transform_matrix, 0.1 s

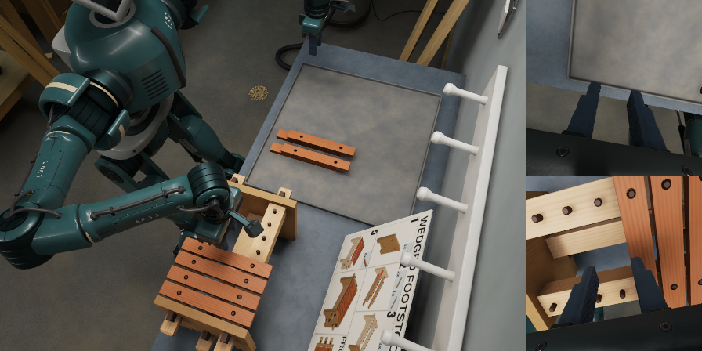R 416 -322 1053, 1 -1 -100, 1 -100 1, 36. L 401 322 997, 0 1 -100, -3 -100 -1, 30. Base. Camera 663 -594 1863, -24 46 -86, 93 37 -7
right matrix: 1.000 0.008 0.012 0.416 0.008 -1.000 -0.008 -0.322 0.012 0.008 -1.000 1.053; gripper: 0.036
left matrix: 1.000 -0.029 -0.001 0.401 -0.029 -1.000 0.011 0.322 -0.001 -0.011 -1.000 0.997; gripper: 0.030
base: 0.000 0.000 0.000

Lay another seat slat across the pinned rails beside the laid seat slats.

right matrix: 1.000 0.010 0.012 0.424 0.010 -1.000 -0.007 -0.266 0.012 0.007 -1.000 1.053; gripper: 0.042
left matrix: 1.000 -0.030 -0.001 0.401 -0.030 -1.000 0.011 0.322 -0.001 -0.011 -1.000 0.997
